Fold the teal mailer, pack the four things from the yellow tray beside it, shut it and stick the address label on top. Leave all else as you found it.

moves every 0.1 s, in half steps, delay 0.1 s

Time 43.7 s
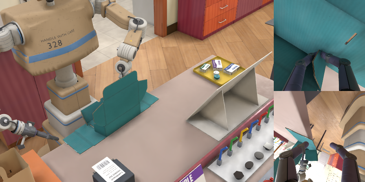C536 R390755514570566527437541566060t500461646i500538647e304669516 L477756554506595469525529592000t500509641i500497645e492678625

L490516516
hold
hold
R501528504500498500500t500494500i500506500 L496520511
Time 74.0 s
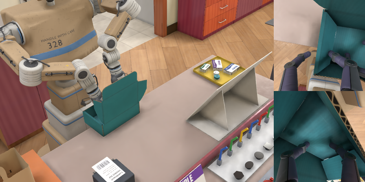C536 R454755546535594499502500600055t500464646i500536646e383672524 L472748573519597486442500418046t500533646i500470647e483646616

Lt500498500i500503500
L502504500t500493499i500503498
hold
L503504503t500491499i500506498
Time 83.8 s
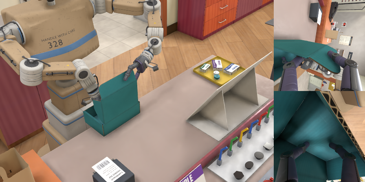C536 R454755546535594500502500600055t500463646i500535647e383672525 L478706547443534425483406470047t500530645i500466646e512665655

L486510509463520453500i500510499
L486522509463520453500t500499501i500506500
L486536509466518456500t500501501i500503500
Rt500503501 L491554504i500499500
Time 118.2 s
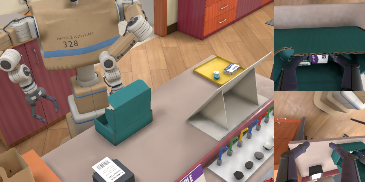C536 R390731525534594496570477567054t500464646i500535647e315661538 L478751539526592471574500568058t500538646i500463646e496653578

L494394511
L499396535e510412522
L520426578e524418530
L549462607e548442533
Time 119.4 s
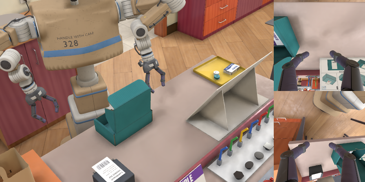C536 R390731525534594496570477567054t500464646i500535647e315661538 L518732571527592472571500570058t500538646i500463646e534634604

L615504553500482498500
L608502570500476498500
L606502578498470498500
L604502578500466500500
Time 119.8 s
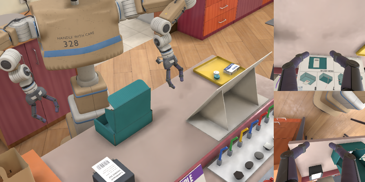C536 R390731525534594496570477568054t500464646i500535647e315661538 L545733584531592477558500581058t500538646i500463646e553643634

L606504578500462500500e521536603
L604504576500456498500
L603502573500452498500
L605502574500448498500
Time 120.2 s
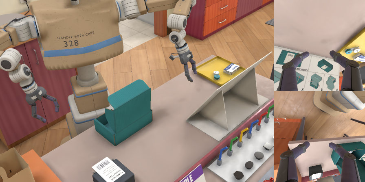C536 R390731525534594496570477568054t500464646i500535647e315661538 L566735599536592487532501595058t500538646i500463646e556651655

L607500574500444498500
L608502576501438496500
L603500571501436496500
L600500568501432496500
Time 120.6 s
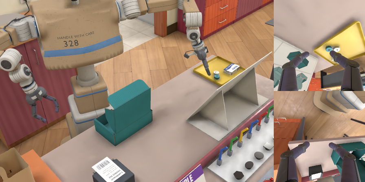C536 R390731525534594496570477568054t500464646i500535647e315661538 L588736615538592503491500600058t500538646i500463646e556656662

L597498564500430498500
L597498564500432498500
L597502564501438496500
L590510558501448496500e505510429
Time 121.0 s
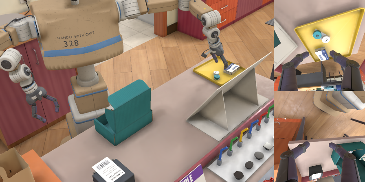C536 R390731525534594496570478568054t500464646i500535647e315661538 L606737627532593519452499588058t500538646i500463646e556655657

L574520547501464496500e503524429
L561530540500476498500
L554530532501482496500
L535516518499490496500
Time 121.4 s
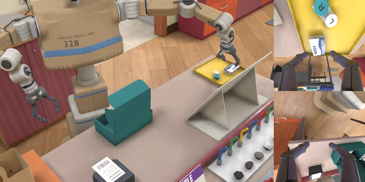C536 R390731525534594496570478568054t500464646i500535647e315661538 L622743639527592527430499572058t500538646i500463646e556661639

L515504505
hold
L496496499
hold
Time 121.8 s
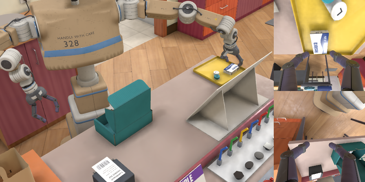C536 R390731525534594496570478568054t500464646i500535647e315661538 L624744639528592527430500571058t500538646i500463646e556664636

hold
L494496499
L492496498
L490494498
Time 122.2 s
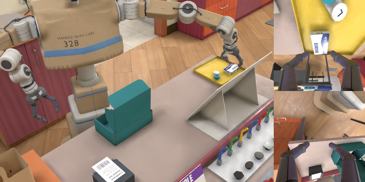C536 R390731525534594496570478567054t500464646i500535647e315661538 L624744639528592527430500571058t500538646i500463646e556664637

hold
hold
hold
L497504505t500504500i500496500
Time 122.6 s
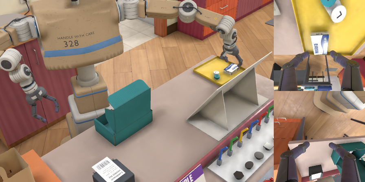C536 R390731525534594496570478568054t500464646i500535647e315661538 L624744638528592527430500571058t500538646i500463646e556663637

L496510507500498500500
L496514507
L495516505
L495520503500500500500e494528482
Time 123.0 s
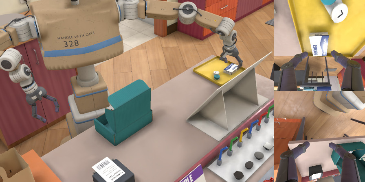C536 R390731525534594496570478568054t500464646i500535647e315661538 L624748639527592528429500570065t500541646i500460646e556666636

L495524503e494532478
L495528503e492534478
L496526501e492532480
L496516501e495522485
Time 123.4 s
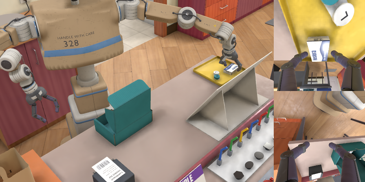C536 R390731525534594496570478567054t500464646i500535647e315661538 L624754640527592528429500570065t500541646i500459646e554672633

Le495512493
L496496501e499502496
Le501500496
Li500499501
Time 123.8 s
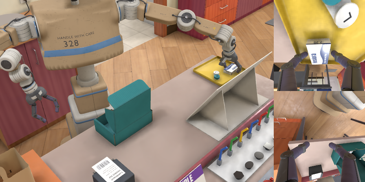C536 R390731525534594496570478568054t500464646i500535647e315661538 L624755640527592528429500570065t500541646i500459646e554673632

hold
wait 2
Lt500495500i500505500
hold
Lt500495500
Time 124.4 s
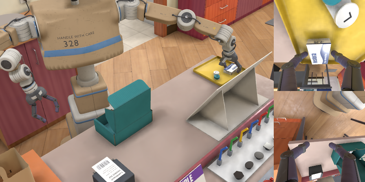C536 R390731525534594496570478568054t500464646i500535647e315661538 L624755639527592528429500570062t500539646i500460647e554673633

Lt500495500i500505500
Lt500495500i500505500
Lt500495500i500505500
Lt500495500i500505500
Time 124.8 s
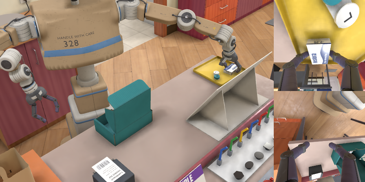C536 R390731525534594496570478568054t500464646i500535647e315661538 L624755639527592528429500570053t500534646i500464647e554673633

Lt500495500i500505500
Lt500498500
Lt500495499i500511498
Lt500492498i500516497
Lt500491497i500516496
L496492501t500489497i500517496
L496482501
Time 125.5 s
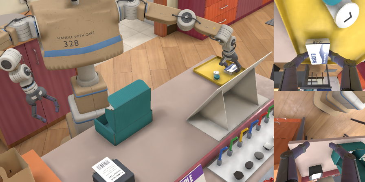C536 R390731525534594496570478568054t500464646i500535647e315661538 L624755639527592528429500570046t500530646i500467646e554673633

L496462501i500516497
L495438503
L493438505
L493466503
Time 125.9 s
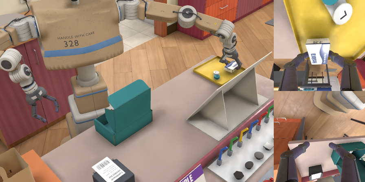C536 R390731525534594496570478568054t500464646i500535647e315661538 L624748639527592528429500570046t500530646i500467646e555667635

hold
L496496501
hold
hold
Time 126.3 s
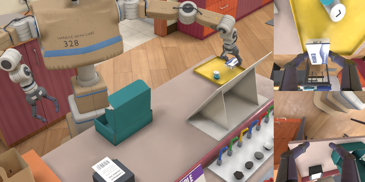C536 R391731525534594496570478567054t500464646i500535647e315661538 L623744639527592528429500570046t500530646i500467646e556664637

hold
hold
hold
L497496503
hold
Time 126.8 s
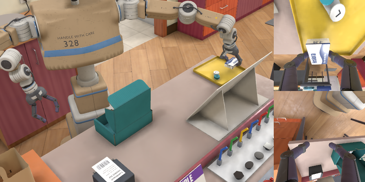C536 R390731525534594496570478568054t500464646i500535647e315661538 L623744640527592528429500570046t500530646i500467646e556664637

hold
hold
L468482485500506500500
L446466468500514500500
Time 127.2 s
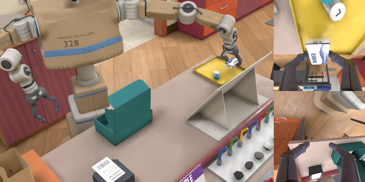C536 R390731525534594496570478568054t500464646i500535647e315661538 L623744640527592528429500570046t500530646i500467646e556665637

L435454459500522500500
L422462453500532500500
Re500500498 L412472442500544500500e497486553
Re500500498 L403482436500558500500e497486544
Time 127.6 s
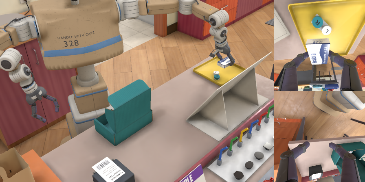C536 R390731525534594496570477568054t500464646i500535647e315661538 L607736628534592521447500585046t500530646i500467646e557658656

Re500500498 L401490438500564502500e495488532
L397494437500568502500e495496522
L397494435500566502500e497494505
L392494430502566502500e502490492
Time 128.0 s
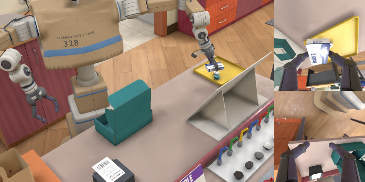C536 R390731525534594496570478567054t500464646i500535647e315661538 L590735616540591506485500599046t500530646i500467646e556657661

L393492428501562504500e502482470
L391492428502560502500
L389492427502556502500
L391494428500550502500
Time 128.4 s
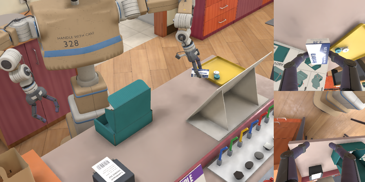C536 R390731525534594496570478567054t500464646i500535647e315661538 L569734601539591489528500596046t500530646i500467646e556654657

L389494425499546504500
L391494426501540504500e483460396
L391494426502536502500e468450381
L389494425502532502500e455454376
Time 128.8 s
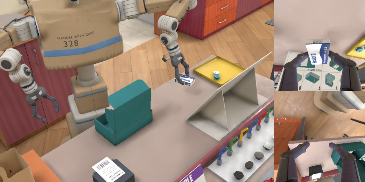C536 R390731525534594496570478568054t500464646i500535647e315661538 L544733583533592477558500581046t500530646i500467646e553644632

L390494429500528502500
L384492440500522502500
L378492460500516502500
L367492480500512502500e399468388
